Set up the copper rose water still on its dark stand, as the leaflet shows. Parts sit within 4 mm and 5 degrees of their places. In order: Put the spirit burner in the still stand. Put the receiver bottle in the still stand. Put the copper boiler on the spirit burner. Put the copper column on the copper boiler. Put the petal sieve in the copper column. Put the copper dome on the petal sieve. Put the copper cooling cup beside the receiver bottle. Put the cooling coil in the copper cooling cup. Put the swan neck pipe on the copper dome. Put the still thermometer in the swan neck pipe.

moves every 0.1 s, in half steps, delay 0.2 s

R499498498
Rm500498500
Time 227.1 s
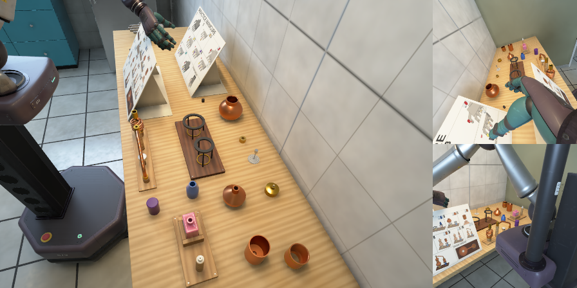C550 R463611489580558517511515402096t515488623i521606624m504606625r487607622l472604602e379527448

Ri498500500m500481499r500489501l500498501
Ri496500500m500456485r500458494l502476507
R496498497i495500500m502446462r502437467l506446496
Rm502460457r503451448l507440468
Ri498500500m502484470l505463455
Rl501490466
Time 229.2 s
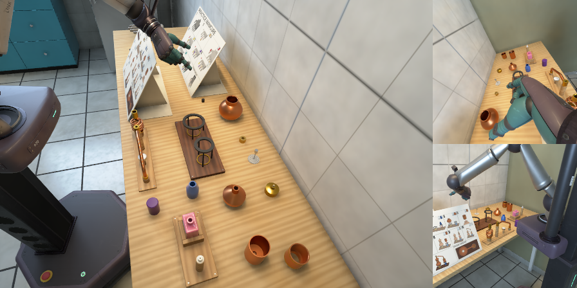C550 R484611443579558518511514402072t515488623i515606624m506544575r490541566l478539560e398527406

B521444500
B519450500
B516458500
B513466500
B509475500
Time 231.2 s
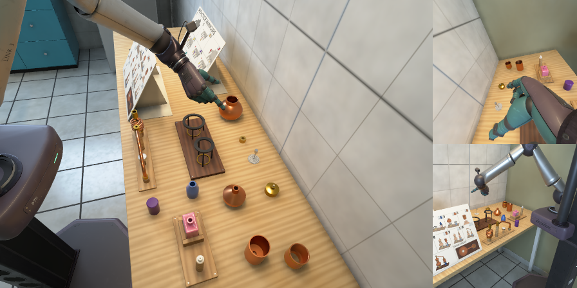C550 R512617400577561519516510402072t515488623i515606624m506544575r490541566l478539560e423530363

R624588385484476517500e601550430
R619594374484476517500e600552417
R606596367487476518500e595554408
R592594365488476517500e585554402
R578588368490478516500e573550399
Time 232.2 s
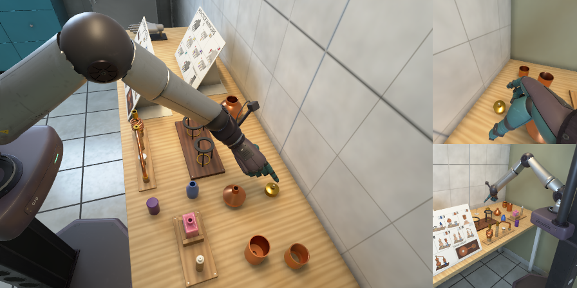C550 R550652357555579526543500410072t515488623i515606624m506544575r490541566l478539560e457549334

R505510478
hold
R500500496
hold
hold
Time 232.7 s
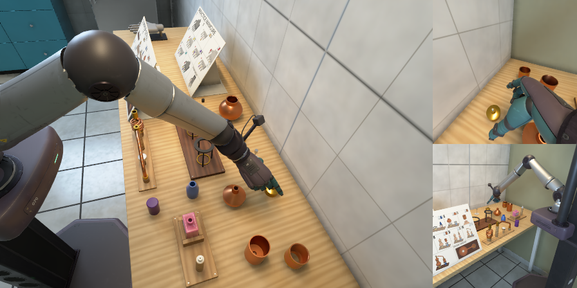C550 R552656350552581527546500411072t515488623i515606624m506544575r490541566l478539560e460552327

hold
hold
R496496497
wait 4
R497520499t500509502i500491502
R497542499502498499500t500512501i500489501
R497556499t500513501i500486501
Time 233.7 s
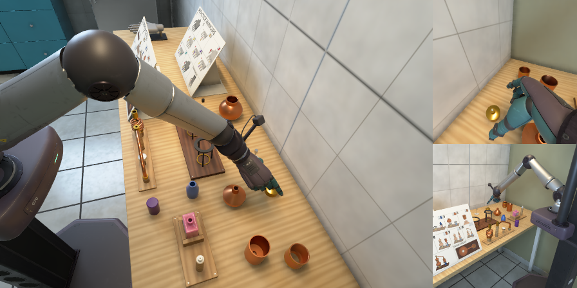C550 R552656350552581527546500411072t515488623i515606624m506544575r490541566l478539560e460552327

R497554499t500511500i500490500
R497536499t500508501i500491501m500500499r500500499l501500499
R496520497t500503500i500498500r500499500
Rt500508500i500492500r500500499
Rt501519498i501481498m500500497r500500497l500500497
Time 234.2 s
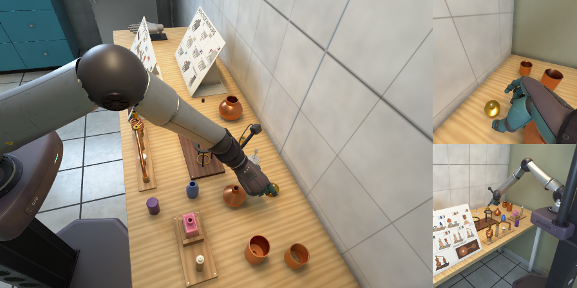C550 R552665350552581528547500412045t515505625i515587626m506544574r490541566l479539560e462558328

Rt500501500i500499500m500500501r499500500l500500501
Rt499492500i499510500r500500501l500500501
Rt499488500i499513500
hold
hold
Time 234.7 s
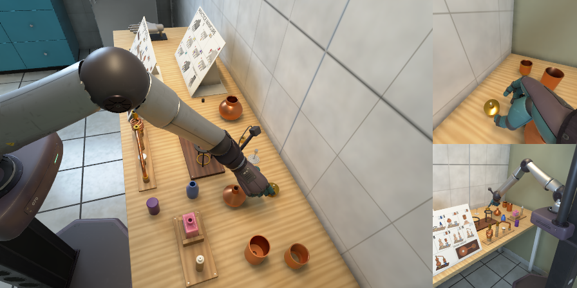C550 R552666350552581528547500412036t515512625i515582626m506544574r490540565l479539559e463558328

R511518504
R521536507500502500500
R533554513
R537558515
R531552514
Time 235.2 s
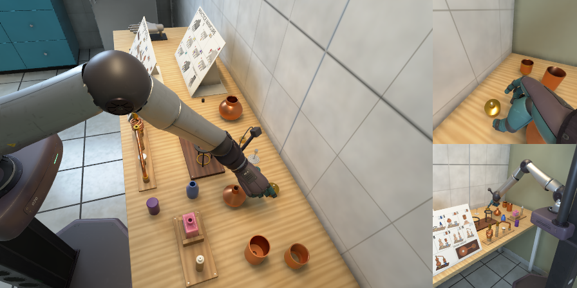C550 R553668350552581528546500411044t515506624i515587625m506544575r490540566l479539559e464561329

R526542512
R514526506
hold
hold
hold
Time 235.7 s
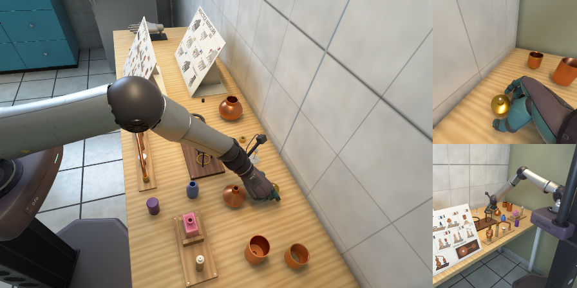C550 R560678353552581527546500411044t515506624i515587625m506544575r490540566l479539559e467573331

R499498498
hold
Rt500506500i500494500
hold
Ri500495500
Rt500504500i500495500
Ri500495500
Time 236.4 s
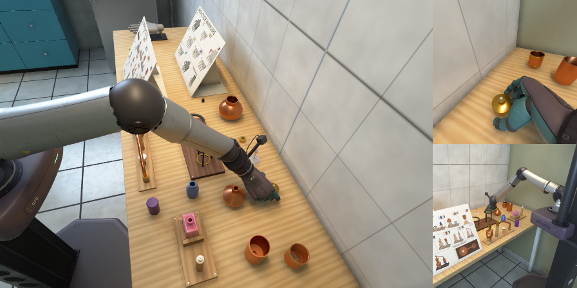C550 R560679353552581527546500411038t515510624i515582625m506544575r490540566l479539559e467574332

Rt500503500i500495500
Rt500504500i500495500
Ri500495500
Rt501500500i500501500
Rt501505499i501495499m500500499
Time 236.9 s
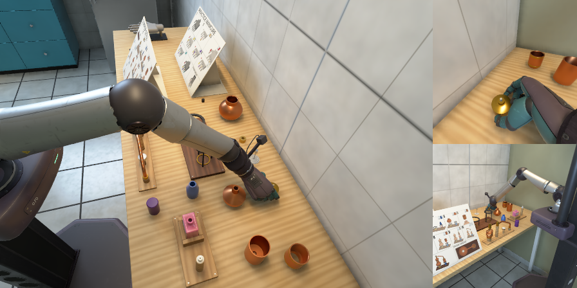C550 R560679353552581527546500411030t514515624i515576625m506544575r490540566l479539559e467574332

Rt501510498i501489498m500500497r500500497l500500498
Rt501514498i502485497
R496486497m500500497r500500497l501500497
R489464496t501514498i501485497m500500497r500500497
R473436491t501515498i501486498m500500497l501501498
R452412484m500500497r500500497l500500498
R432398476
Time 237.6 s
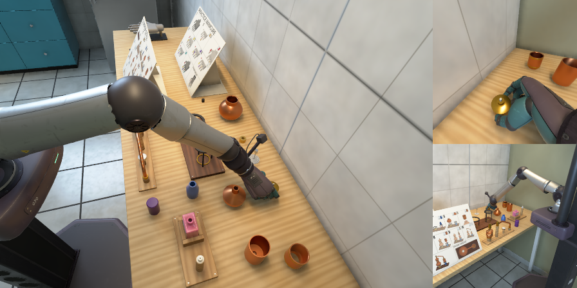C550 R559676353552581527546500411028t515517624i515574625m506544570r490540562l479539556e467572331

R420390473500502500500t501514498m500500497r500500497l500500498
R409392478
R402396486m500500497r500501498l500501498
R393408500
R385420515m500501498r499501499
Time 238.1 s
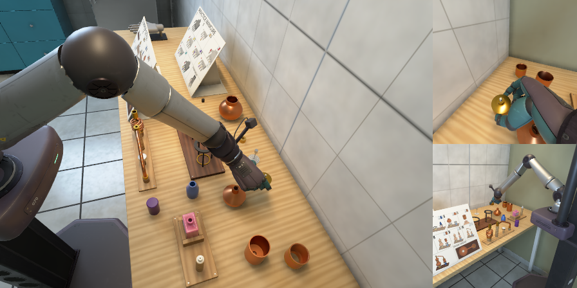C550 R546656349553581527545500411027t515517624i515574625m506544566r491540558l479540553e459551327

R377436532m500501498r499501499l500501499
R373450545500502500500
R374466556
R374478565r500502499
R375488573
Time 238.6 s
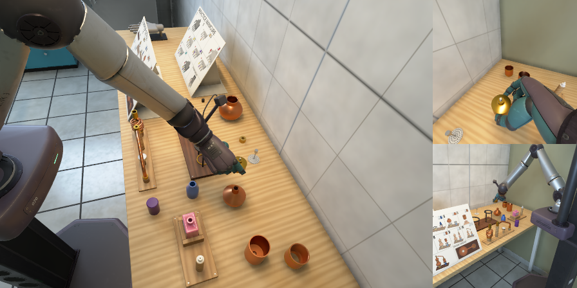C550 R523642354553581527545500411028t515517624i515574625m506545563r490542557l478541551e446532327

R378496578
R382504583
R387514587
R393522591500502500500
R398530597
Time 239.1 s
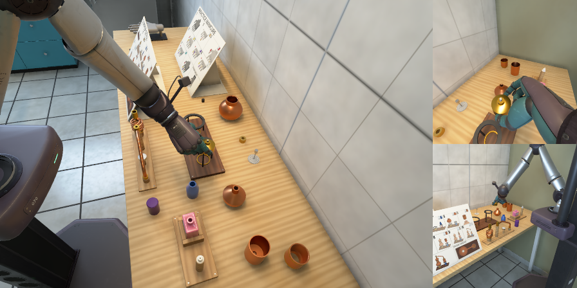C550 R499641369553581526544500410028t515517624i515574625m506545563r490543556l478541551e438527335

R407538600
R415548602
R426556603
R434564606
R443568606501502502500
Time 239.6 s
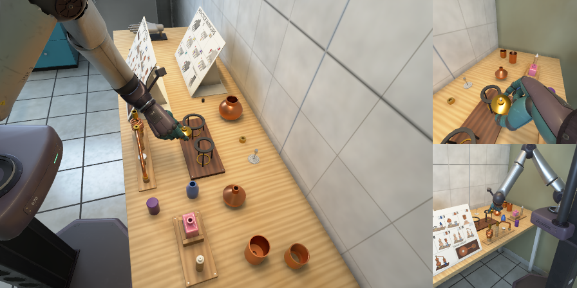C550 R480648388553581526543500410028t515517624i515574625m506545562r490543556l478541551e438533350

R453572604
R464566589
R474552569
R482534545
R490518525
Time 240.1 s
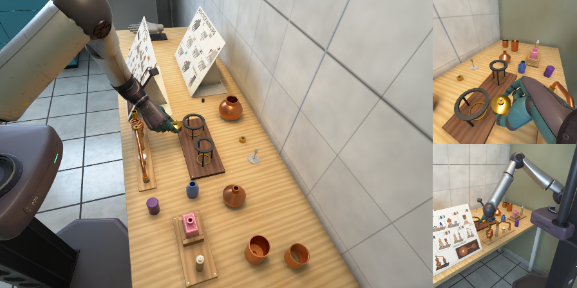C550 R470662409553581525542500409028t515517624i515574625m506545563r490543556l478541551e439549368

hold
hold
hold
hold
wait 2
R506514499
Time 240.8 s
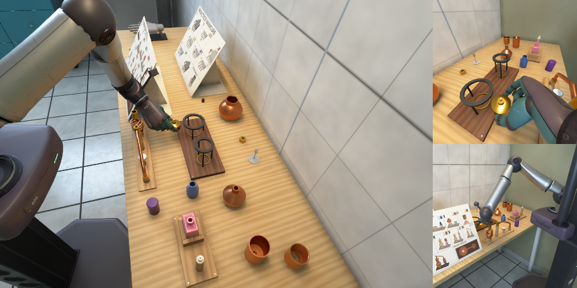C550 R469665414553581525543500410028t515517624i515574625m506545562r490543556l478541551e438555373

R515528499499500498500
R524540499
R530540501
R536530505
R539520507
R538512508
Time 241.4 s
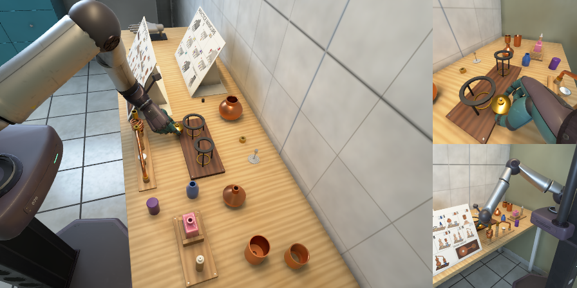C550 R472671414553581525543500410028t515517624i515574625m506545562r490543556l478541551e440560375

R532510506
R520506504
R510502502502500499500
hold
hold
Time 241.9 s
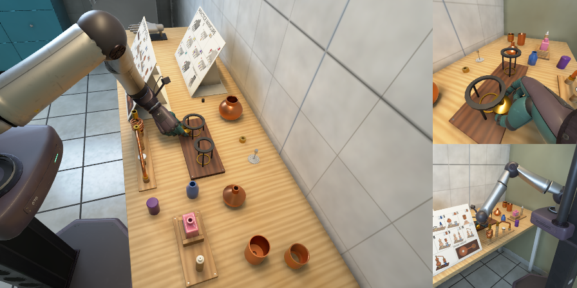C550 R479674416554581525543500410028t515517624i515574625m506545562r490543556l478541551e442564375

hold
Rt502511499i501489498
Rt500504500i500496500
Rt500499500i500501500
Rt500497500i500503500
R499500498t500495500i500505500
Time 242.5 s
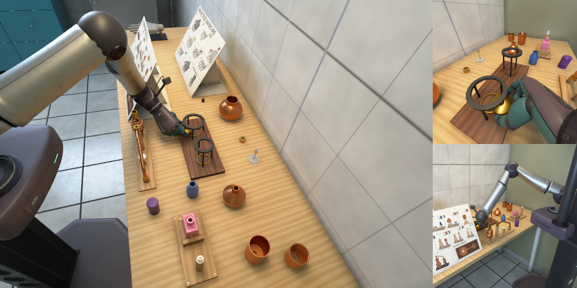C550 R480674416554580525543500410029t515516624i515575626m506545562r490543556l478541551e442564375

Rt500495500i500506500m500499505r500498504l500499502
Rt500498500i500504500m500499506r500499503l501498505
Rm500500506r500498507l500499504
R496498497t500501500m500500506r500500504
R486498494m500500505r500500504l500500502
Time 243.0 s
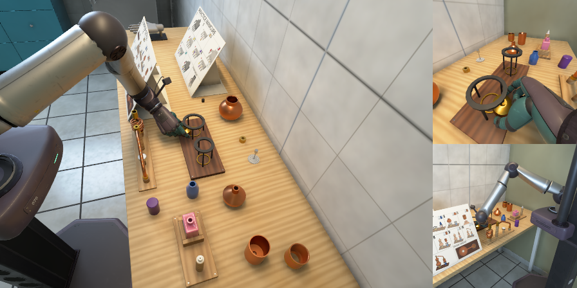C550 R480674416554580525543500410037t515511624i515581626m506544567r490542559l478540554e442564375

R473500491m500499504r500500502
R465500488r500500502
R464500486m500500501l500500502
R475500490r500499501
Rr500499501
